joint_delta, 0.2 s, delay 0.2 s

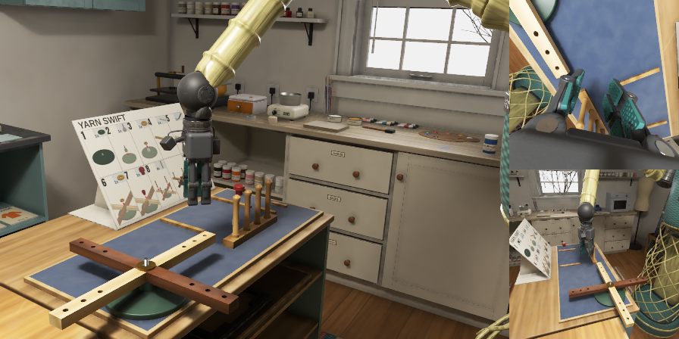R joints 115 21 30 95 -59 -42 14, 779 -138 145, 0 0 -100, 55 -84 0, 43. Torso joints 846. Base. Camera 377 867 525, 25 -93 -28, -96 -27 4

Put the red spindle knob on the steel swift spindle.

R499600478489469484365500 B500500500
